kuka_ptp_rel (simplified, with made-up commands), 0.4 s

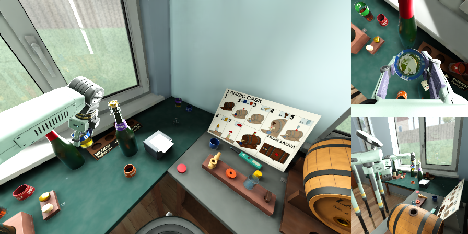R joints -89 111 81 109 96 98 -101, 630 348 202, 7 49 -87, 99 -15 0, 52. Torso joints 599. Base. Head -6 38. Camera 242 -9 582, 78 -8 -61, -11 -99 0

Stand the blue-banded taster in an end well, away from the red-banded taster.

PTP_REL {A1 5.63, A2 -4.22, A3 4.11, A4 -11.54, A5 5.48, A6 -9.51, A7 18.81}
GRIP(48.0)
